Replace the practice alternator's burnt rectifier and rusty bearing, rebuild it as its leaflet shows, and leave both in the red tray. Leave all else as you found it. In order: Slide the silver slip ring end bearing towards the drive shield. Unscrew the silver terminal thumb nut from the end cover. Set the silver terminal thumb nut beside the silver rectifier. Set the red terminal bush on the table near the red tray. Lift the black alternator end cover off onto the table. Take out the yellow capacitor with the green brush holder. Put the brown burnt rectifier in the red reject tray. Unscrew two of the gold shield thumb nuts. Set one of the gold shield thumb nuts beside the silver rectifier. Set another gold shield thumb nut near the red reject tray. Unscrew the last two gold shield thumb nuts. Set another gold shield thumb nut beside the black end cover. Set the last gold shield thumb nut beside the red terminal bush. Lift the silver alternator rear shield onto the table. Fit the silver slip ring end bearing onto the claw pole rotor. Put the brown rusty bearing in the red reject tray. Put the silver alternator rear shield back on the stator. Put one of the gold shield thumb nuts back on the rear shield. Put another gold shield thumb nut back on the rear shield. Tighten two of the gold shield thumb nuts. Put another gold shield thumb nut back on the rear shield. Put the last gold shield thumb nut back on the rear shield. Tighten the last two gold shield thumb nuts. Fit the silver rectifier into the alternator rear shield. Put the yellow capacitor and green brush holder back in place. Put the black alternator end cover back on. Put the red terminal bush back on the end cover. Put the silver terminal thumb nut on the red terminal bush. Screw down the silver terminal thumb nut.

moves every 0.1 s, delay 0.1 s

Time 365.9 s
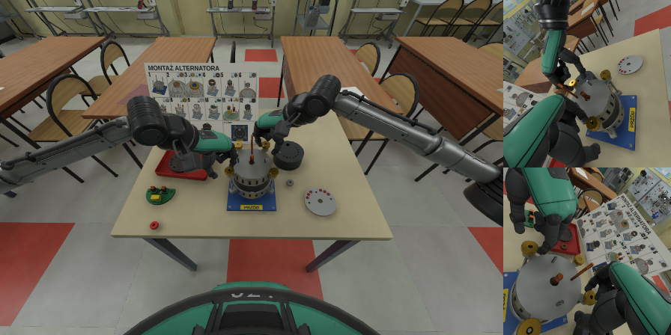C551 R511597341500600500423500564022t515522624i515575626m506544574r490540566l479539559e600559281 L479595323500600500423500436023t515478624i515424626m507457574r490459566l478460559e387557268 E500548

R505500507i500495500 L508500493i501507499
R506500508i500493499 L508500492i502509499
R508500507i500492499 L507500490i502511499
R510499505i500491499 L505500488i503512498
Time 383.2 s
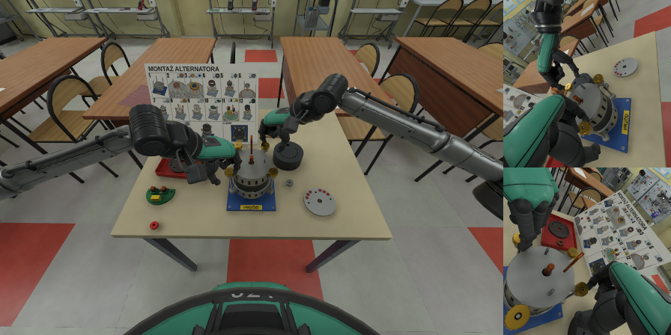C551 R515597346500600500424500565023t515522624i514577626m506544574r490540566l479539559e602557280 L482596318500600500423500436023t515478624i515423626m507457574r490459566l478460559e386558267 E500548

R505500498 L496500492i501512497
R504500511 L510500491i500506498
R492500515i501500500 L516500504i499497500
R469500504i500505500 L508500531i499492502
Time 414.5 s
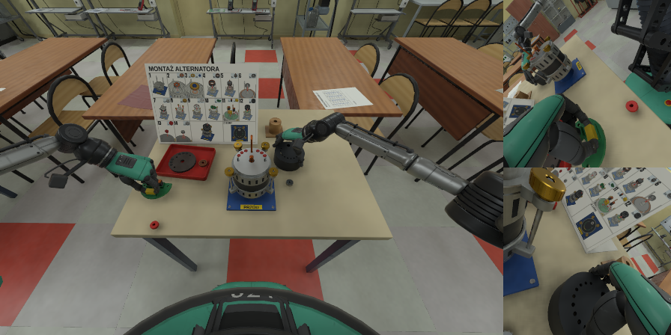C551 R533629366500600500436500577096t516479619i521612622m504604625r488601621l472605602e597567280 L421620323500600500400500501010t516470624i516435625m507455563r490457556l478458551e376548251 E500548

Rt500519505i500486505m500495501l500499501
Rt499525506i499484505m500493501r500496501
Rm500492501l500502499
R499498500t498520504i499484505m500490501l500501500
R499494500r501494501
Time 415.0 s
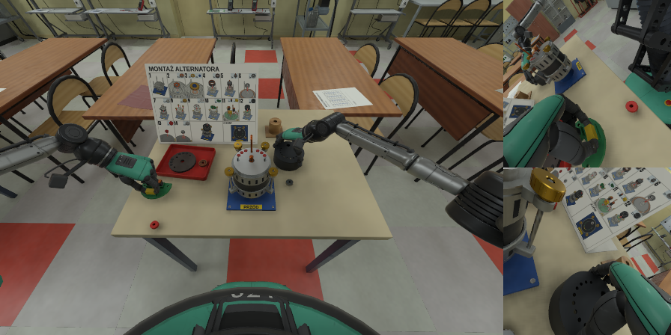C551 R533629366500600500436500577096t516484621i521610622m504606625r487602621l472604602e597566280 L421620323500600500400500501010t516470624i516435625m507455563r490457556l478458551e375548251 E500548

R500488501l500498501
R500483501
R500480500t496518503m501488501l500498501
R500480499t496517503i499489503r502493501l499498501
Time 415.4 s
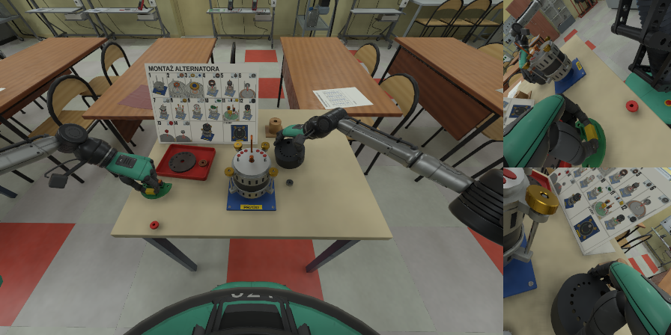C551 R533624366500600500436500577096t517485622i522607624m503606625r487603621l473601604e598565280 L421620323500600500400500501010t516470624i516435625m507455563r490457556l478458551e375548251 E500548

R500487500
hold
hold
L511488500t504479493
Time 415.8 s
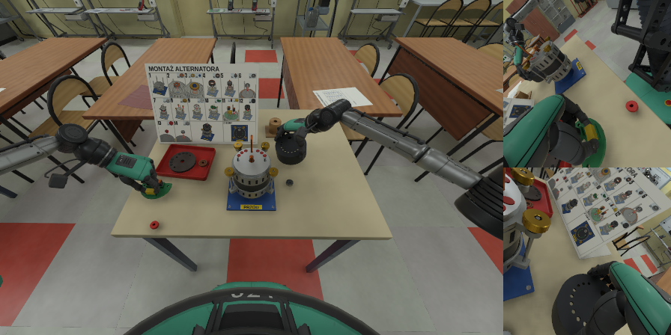C551 R533619366500600500436500577096t516485621i522607624m504606625r487603621l472597606e598563280 L421620323500600500400500501010t516470624i516435625m507455563r490457556l478458551e375548251 E500548

L522476500501500500500
R500499499t496516503i498489503r502492502 L531467501
L535462501501499500500
L538460501
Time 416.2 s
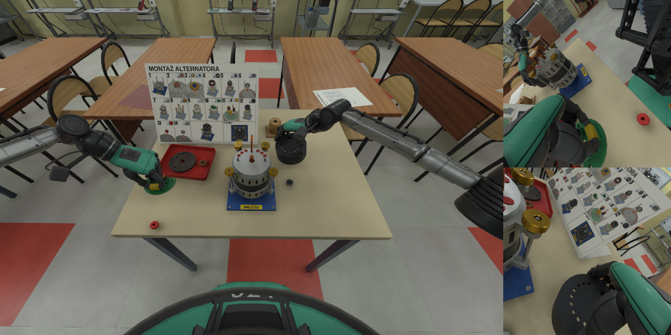C551 R533619366500600500436500577096t516485621i522607624m504606625r487603621l472597606e599563280 L429612324500600501400500500010t518471624i516435625m507455563r490457556l478458551e375547251 E500548

L538460501501500499500
L538460501e504495514
L537460501
R500499500 L537460501501499499500t501478493i503521492
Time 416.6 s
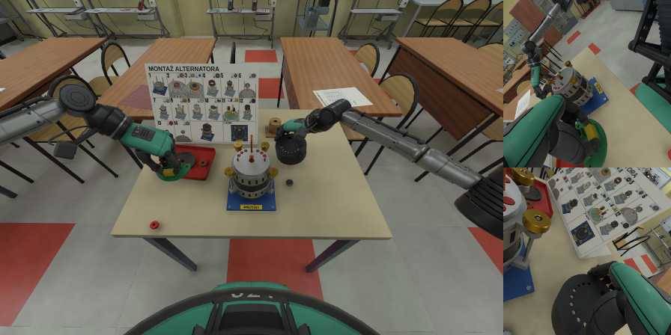C551 R533619366500600500436500577096t515485621i522606624m504606625r487603622l472597606e599563280 L445595324501600502400501500010t518471624i516436625m507455563r490457556l478458551e377545256 E500548

Ri498490503m501488501r502493501 L538460501
L541463501
L544468501501500499500
L548478501
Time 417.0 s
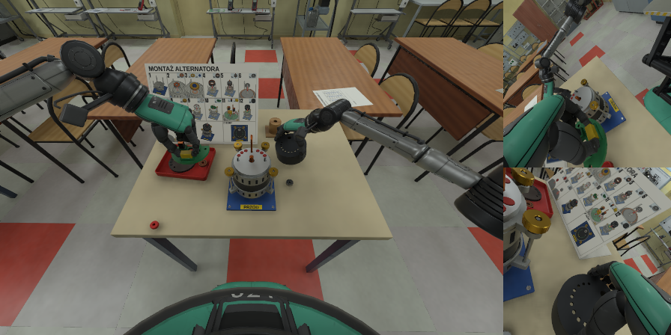C551 R533619366500600500436500577096t515485621i522607624m504606625r487603622l472597606e598563280 L462578325501600503400501499010t518470624i517435625m507455563r490457556l478458551e382544266 E500548

L552486501e525499533
L554493501501499499500e528499532
L553499501e529500529
L544509501e526505522
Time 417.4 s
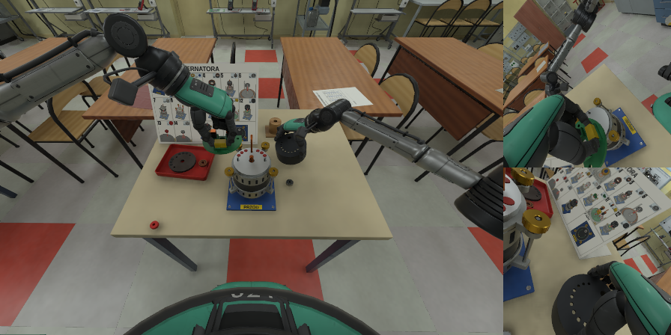C551 R533619366500600500436500577096t515485621i522607624m504606625r487603622l472598606e598563280 L484571325502600504400502499010t518470624i517435625m507455563r490457556l478458551e393544280 E500548

Rt496516503i497491503m501487501l500502499 L532519501501500499500
L516527500
L504529499t500479493
L499519499
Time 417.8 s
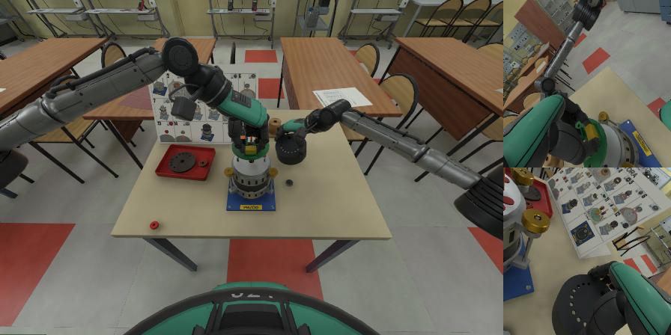C551 R533619366500600500436500577096t515485621i521607624m504606625r487603622l472598606e598563280 L499578326502600504400502498010t518470624i517435625m507455563r490457556l478458551e401548287 E500548

hold
L500500500
Rt498515503r502492502
L500500500
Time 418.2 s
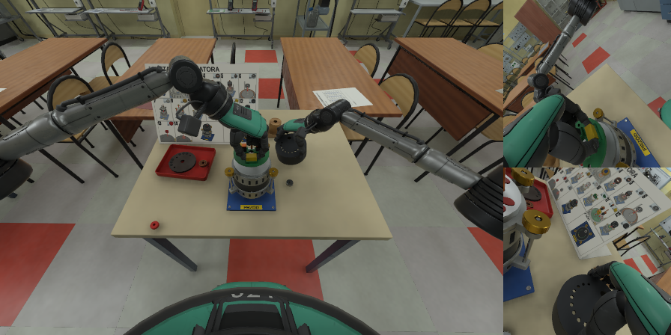C551 R533619366500600500436500577096t514485621i521607624m504605625r487603622l472598606e598563280 L499583326503600505400503498010t517470624i517435625m507455563r490457556l478458551e401550287 E500548

L500504500501501501500
L500507501502502502500
Ri497492502r502494501 L500507501
L500505500
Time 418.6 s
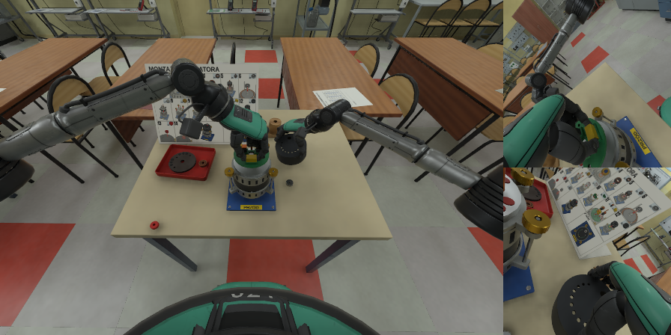C551 R533619366500600500436500577096t515484621i521607624m504605625r487602622l472598606e598563280 L499585326501600506400501500010t516470624i517435625m507455563r490457556l478458551e402550287 E500548

L500504499
L499503499
L499503500
L500504500
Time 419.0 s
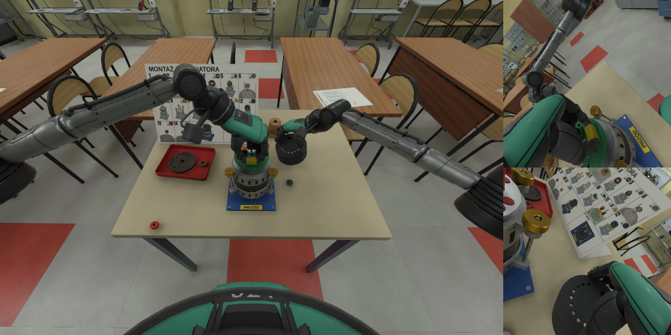C551 R533619366500600500436500577096t515484621i521606624m504605625r487602622l472598606e598563280 L499587326501600506400501500010t516470624i517435625m507455563r490457556l478458551e401551286 E500548

L500504500
L500503500
L500502500
hold
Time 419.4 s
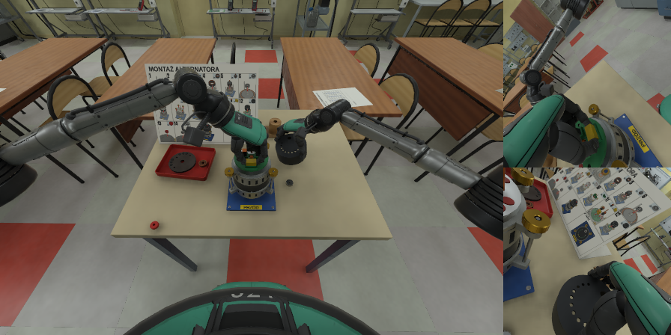C551 R533619366500600500436500577096t515484621i521606624m504605625r487602622l472598606e598563280 L499589326501600506400501500010t516470624i517435625m507455563r490457556l478458551e401552286 E500548

hold
Rt498515503i498494502r502493501 L500499499
hold
L500502500
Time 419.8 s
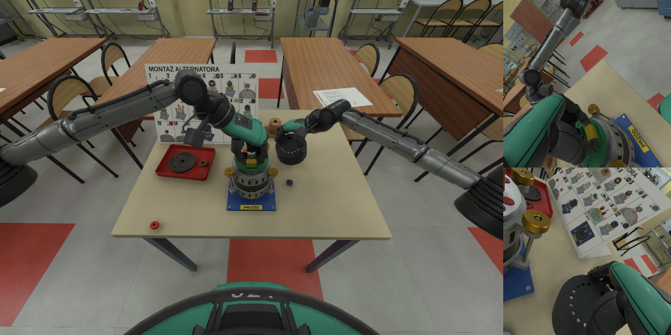C551 R533619366500600500436500577096t515484621i521606624m504605625r487602622l472598606e598563280 L499589326501600506400501500010t516470624i517435625m507455563r490457556l478458551e401552286 E500548

L500505500500499500500
L500505500
L500504500
hold
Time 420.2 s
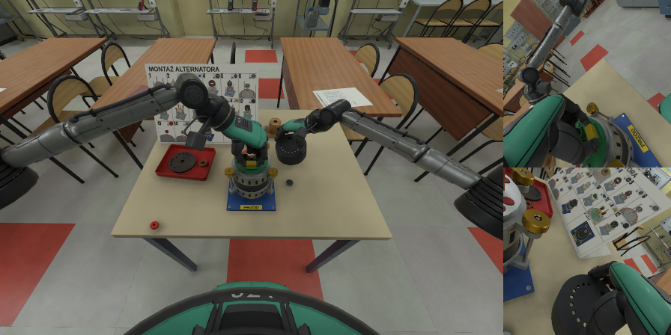C551 R533619366500600500436500577096t515484621i521607624m504605625r487602622l472598606e598563280 L499591326501600506400501499010t516470624i517435625m507455563r490457556l478458551e401553286 E500548

hold
L500500499
hold
Lt501484495i501516494
L500500500t500494499i500506499
Lt500501500i501500500
Lt500501500i501499500
Lt501502500i501498500
Lt500502500i500498500
Lt500506500i500494500m500501502r500501501l500501501
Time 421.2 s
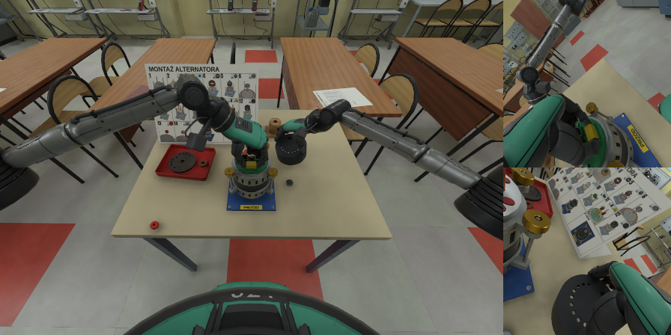C551 R533619366500600500436500577096t515484621i521607624m504605625r487602622l472598606e598563280 L499592326501600506400501499014t516473624i517433625m507455563r490457556l478458551e401553286 E500548

Lt499509500i499492500m500501506r500501502l500501504
Lt499507500i499494500m500502507r500502506l500501503
Li499497500m500501507r500501504l501502505
Lm500500506r500502506l501500503
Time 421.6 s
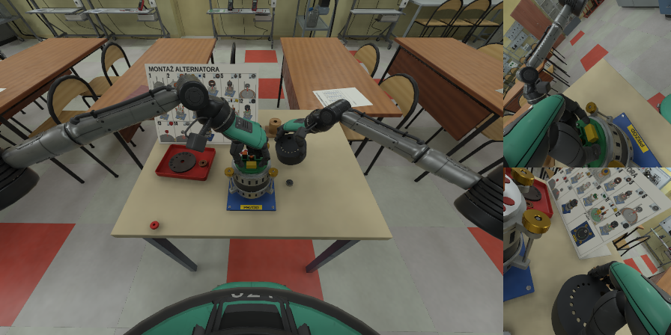C551 R533619366500600500436500577096t515484621i521607624m504605625r487602622l472598606e598563280 L499592326501600506400501499024t516480624i516426625m507456568r490458558l478460554e401553286 E500548

Lr500501505l500499503
Ll500500502
hold
Lr500500501
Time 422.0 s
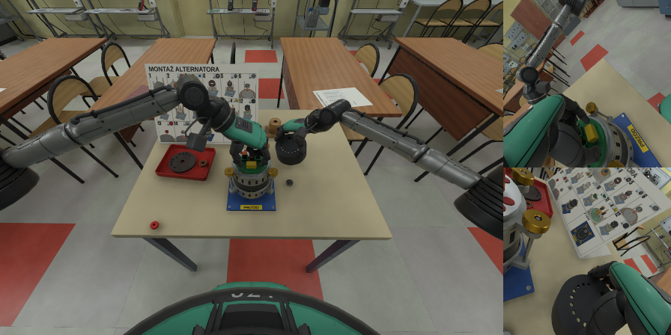C551 R533619366500600500436500577096t515484621i521607624m504605625r487602622l472598606e598563280 L499592326501600506400501499026t515482624i516425625m507456574r490460565l478460558e401553286 E500548

Ll501500501
R500497499 Ll501500501
R498485497500500501500
R495471495499500502500 L500498500
R493458493499500503500e507485502 L500489499
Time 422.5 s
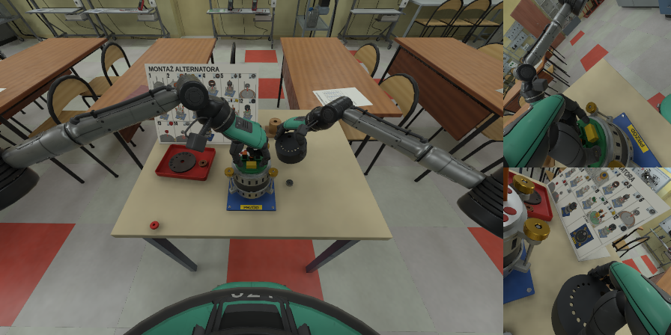C551 R532615365499600500436499577096t515484621i521607624m504605625r487602622l472598606e599563280 L499592326501600506400501499026t515482624i516425625m507456574r490460566l479461559e401553286 E500548

R492450492499500503500e508482503 L500480499
R492447491498500503500e506483503 L500475499e501487505
R491447491498500504500e503484504 L499473500
R490446491498500504500 L492471502499498500500
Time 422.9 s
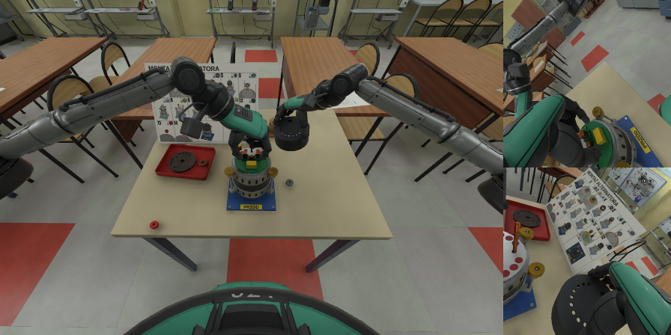C551 R528594361494600498436498577096t515484621i521607624m504605625r487602622l472598606e602556281 L499583326501600506400501499026t515482624i516425625m507456574r490460566l479461559e401550287 E500548

R489449489498500504500 L483473502499495500500
R483454483498500504500 L469483504499490500500
R476461476498500504500 L456494506498486500500
R469475470498500504500 L450500507498484500500
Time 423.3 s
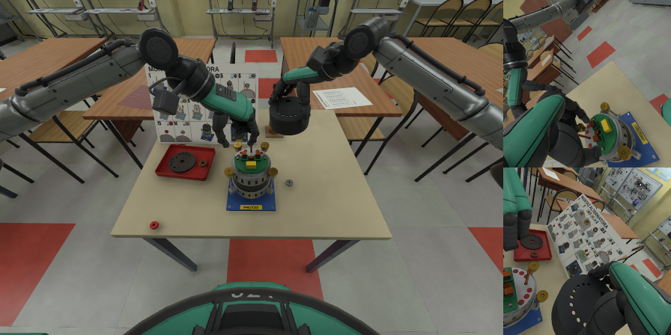C551 R522573355488599495436496577096t515484621i521607624m504605625r487602622l472598606e602550283 L489574328501600505401501488026t515482624i516425625m507456574r490460566l479461559e396545284 E500548

R464489465499499504500 L450501508498484500500
R462497463499499504500 L451504508498484500500
R463501464498500504500e494502505 L453507507498484500500
R468508468498500503500 L453511507499485501500e480492468
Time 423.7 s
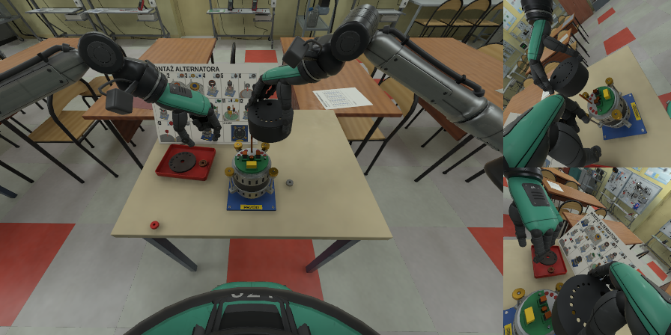C551 R507568340482598494436493577096t515484621i521607624m504605625r487602622l472598606e601550284 L467575331501600502407502464026t515482624i516425625m507456574r490460566l479461559e384544270 E500548

R474515475499500503500 L454514507499485501500
R485523486 L461513506499487500500
R495528495 L470511504499490500500
R501518500 L484506503499494501500
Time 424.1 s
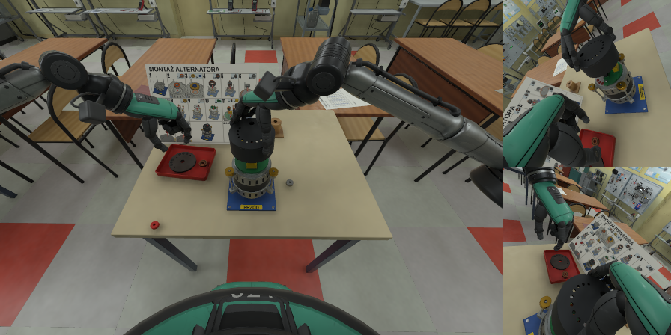C551 R497576332479597493437492577096t515484621i521607624m504605625r487602622l472598606e599553285 L449581334501600501416501446026t515482624i516425625m507456574r490460566l479461559e377541258 E500548

L495502501
L500500500500500500500
hold
hold
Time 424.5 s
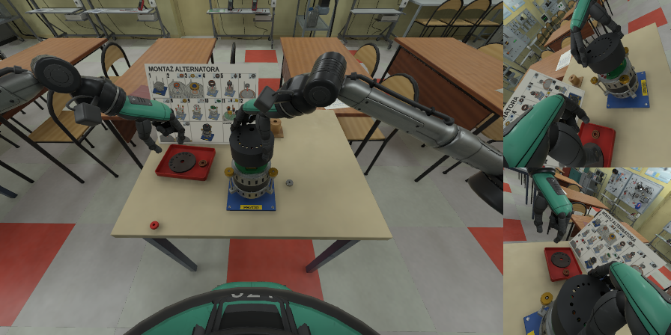C551 R497580331479597492437492577096t515484621i521607624m504605625r487602622l472598606e599555284 L446582334500600500418500443026t515482624i516425625m507456574r490460566l479461559e376541255 E500548

hold
Lt499503501i499495501
Lt500512501i499485501
Lt500523500i500476499
Lt500526498i500475497
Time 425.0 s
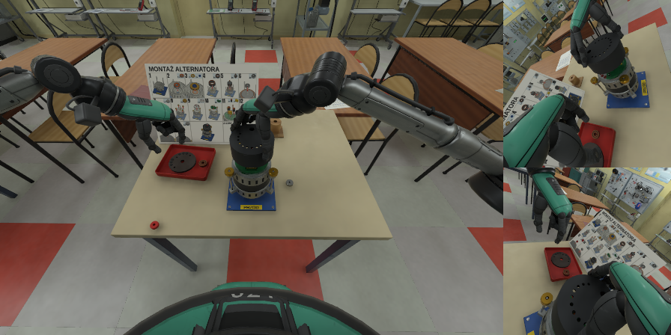C551 R497579331479597492437492577096t515484621i521607624m504605625r487602622l472598606e599555284 L446582334500600500418500443032t515485625i515419626m507456574r490460566l479461559e376541255 E500548

Lt500520497
Lt500510498
Rt497514503i499494502m501487502r502492501
hold
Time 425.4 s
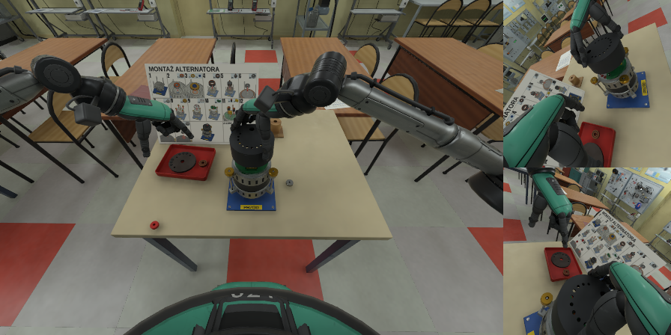C551 R497579331479597492437492577096t515484621i521607624m504605625r487602622l472598606e599555284 L446582334500600500418500443072t515512623i515395624m507456574r490460566l479461559e376541255 E500548

hold
hold
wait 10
R500500500 L499501498t500496501i500502501
R499504500501501501500 L495510491500503500500t500490502i500512502
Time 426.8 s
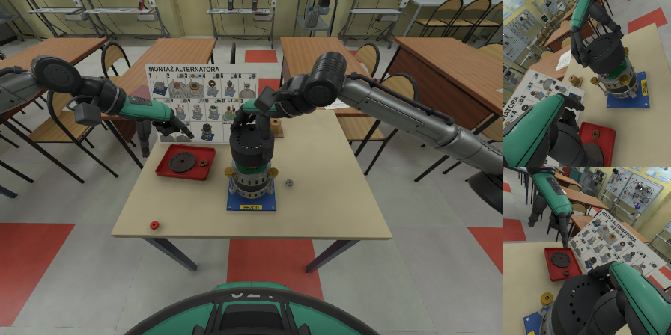C551 R497579331479597492437492577096t515484621i521606624m504605626r487602622l472598606e599555284 L446582334500600500418500443072t515512623i515394624m507456574r490460566l479461559e376541255 E500548

R499509499502501502500 L489521482500507500500t500485501i500517498
R500508499502501502500 L484531473500510500500t500487498i500514497
R500505499 L481536468500512500500t500490494i500510490
R500504499 L480538467500513500500t500491488i501511485
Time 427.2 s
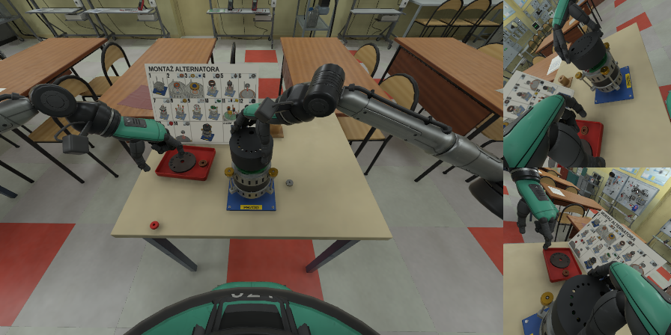C551 R497583331476597495438489578096t515484621i521606624m504605626r487602622l472598606e600557282 L441592325500600500412500453047t515496624i515412622m507456574r490460566l479461559e373540248 E500548

R500504500 L480539467500513500500t501490485i502511487
R500504500 L480539467499513500500t501490487i502510492
R500504500 L480538467499513500500i500503498
L481539469500512500500i500504499
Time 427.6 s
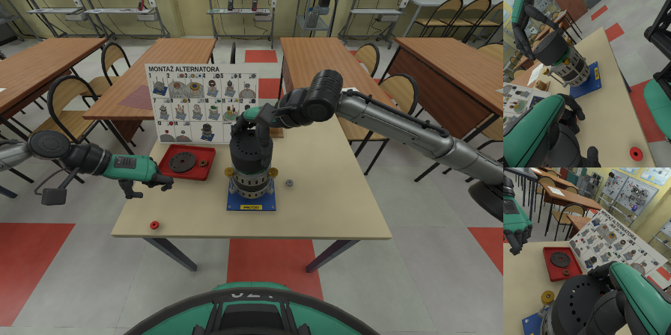C551 R497584331476597495438489578096t515484621i521606624m504605626r487602622l472598606e600558282 L432609311500600500404500471027t516484608i517426608m507456574r490460566l479461559e371536237 E500548

L483539473500511500500t500495500i500502500
L489538483t500497500i501503499
L496533493500502500500t500499500i500501500
L499520498t500500499i500502500
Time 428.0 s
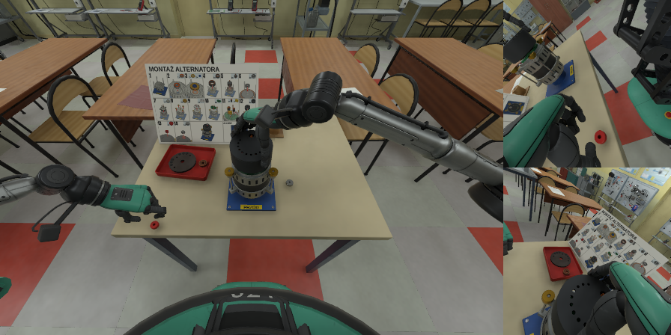C551 R497585331476597495438489578096t515484621i521606624m504605626r487602622l472598606e600558282 L426626301500600500401500483022t516479606i517429607m507456574r490460566l479461559e371536235 E500548

Lt501495499i501506499m500500498r500500498l500500498
L501500500500500500500t500501500i500501500m500500501r499500500l500501500
Lt500499501i499498501r500500501l500500501
R500500500 L500501500i499496501r500500501
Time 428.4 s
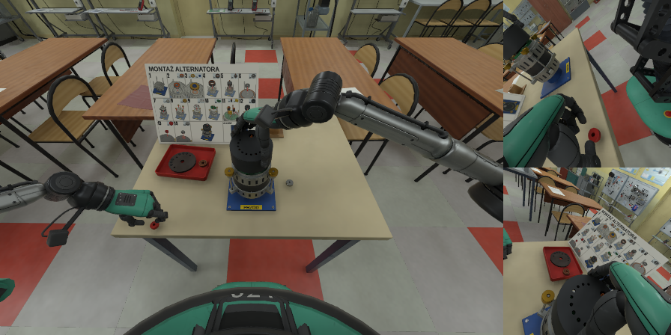C551 R497585331476597495438489578096t515484621i521606624m504605626r487602622l472598606e600558282 L426630301500600500401500483019t517478606i517432607m507457573r490460565l479461559e371538236 E500548

R500505500499500501500 L499507501
R500510500498500501500 L500514501
R501510500 L500517501
R500507500499500501500 L500515500
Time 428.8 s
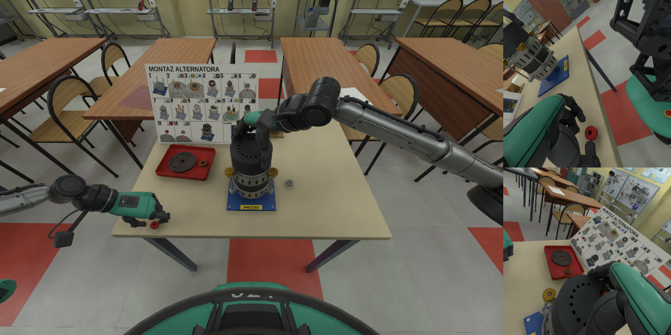C551 R497588331476597493438490578096t515484621i521606624m504605626r487602622l472598606e601559281 L426634302500600500401500483020t516478607i517429608m507456575r490460566l479461560e371540237 E500548

R500506500 L500508499
R500505500
L500500500
hold
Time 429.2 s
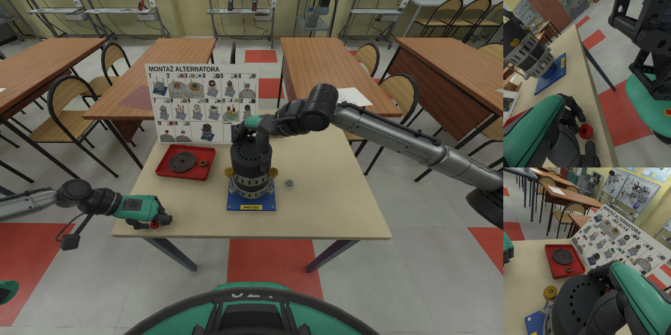C551 R497590331475596492438490578096t515484621i521606624m504605626r487602622l472598606e601560280 L426637302500600500401500483020t516478607i517429608m507456575r490460566l479461560e372542239 E500548

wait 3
R500501500t499507502i499497501m500493501r501496501l500501500 Lt501495500i501505500
Rt499500500i500501500m500499500r500499500l500501500
Rt500499499m500501499r500501500 Li501505500
Rt500499499i500502499m500502499r500502500l500501499 Li500505500
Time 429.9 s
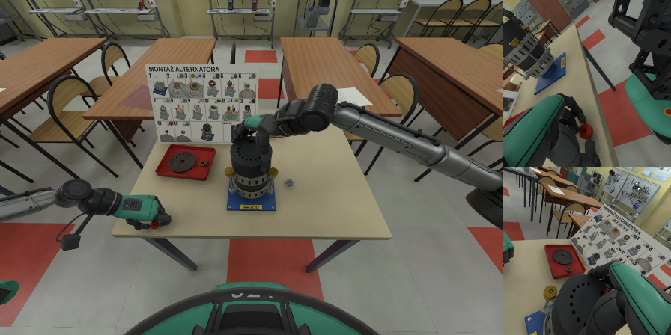C551 R497590331475596492438490578096t515483621i521607624m504605626r487603622l472599605e601560280 L426637302500600500401500483015t517474607i517432608m507456575r490460566l479461560e372542239 E500548

Rt500498499i500502499m500502499r500502500l500502499 Lt500499500i500505500
Rt499498498i500503498m500503498r500503500l500504498 Lt500498500i500505500
Rt499494496i500510494m500510494r500512494l500509495 Lt500497500i501505500
Rt500488493i500514490m500515490r501515491l499518487 Lt500499499i500501499m500500499l500500499
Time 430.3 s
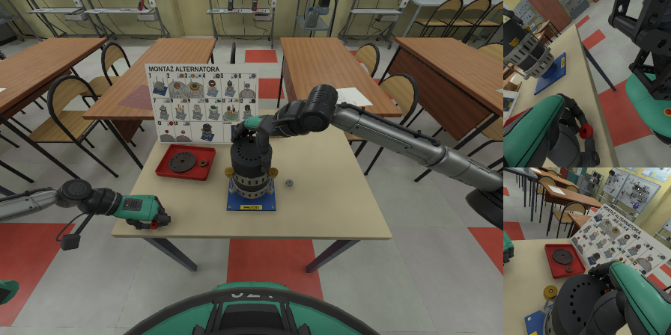C551 R497590331475596492438490578096t515480619i521609623m504608625r487605622l473599605e601560280 L426637302500600500401500483010t517472607i518437608m507456575r490460566l479461560e372542239 E500548

Rt499490494i500512491m500514491 Lt500497498i500503498m500500497r500500497l500500497
Rt500494496m500508494r500510493
Rr500506495 Lt501496498i501505498m500500497r500500497
Rl499505496 Lm500500497r500500497l501499498
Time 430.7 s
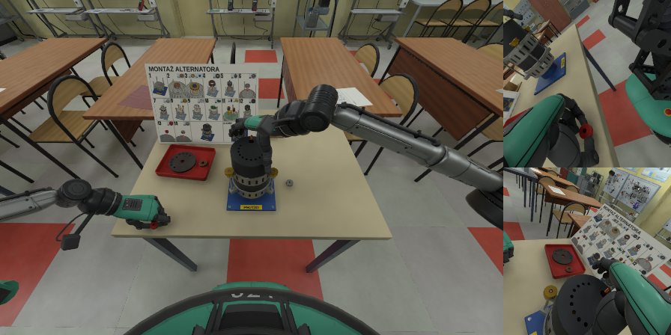C551 R497590331475596492438490578096t515470613i521623613m504624614r488621613l472614595e601560280 L426637302500600500401500483009t517471606i518438608m507456572r490460564l478461557e372542239 E500548

R500492500 L500498500m500500497r500500497l501499498
R500480500l499505495 L500494500t500498499m500500497r500500497l501499498
R503469499501499499500 L500489500m500500497r500500497l500500498
R509464499 L500485500
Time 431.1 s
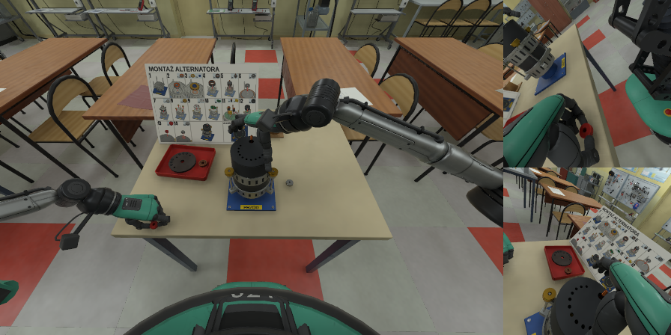C551 R497586331475596493439490578096t515469612i521623612m504624614r488624610l471619591e600559281 L426636302500600500401500483008t518470606i518438608m507456569r490460561l479460555e372541238 E500548

R522471499501497497500 L500482500t499498499m500500497r500499498l500500498
R538485499502494495500 L500481500
R548496500502493494500 L501485500
R551500500502493494500e527486473 L501492500m500499499r499499499l500499499
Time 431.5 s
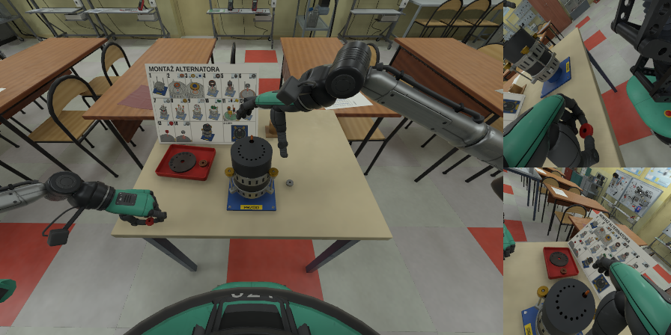C551 R507575331480598494434491575096t515469612i521623612m504624614r488624609l471620589e606553278 L426629302500600500401500483008t518470607i518438608m507456565r490459558l479460553e371538236 E500548

R550501500502493493500
R550501500503492493500
R550502500503492493500
R550504500502493493500
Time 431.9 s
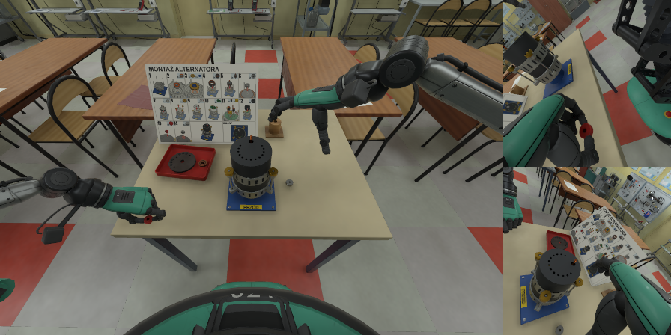C551 R529575331490599496426495567096t515469612i521623612m504624614r488624609l471621589e617547266 L426627302500600500401500483009t518470607i518438608m507455564r490458557l478459552e371537235 E500548

R545504499502494494500
R538504499502495495500
R525503500501496496500
R511502500
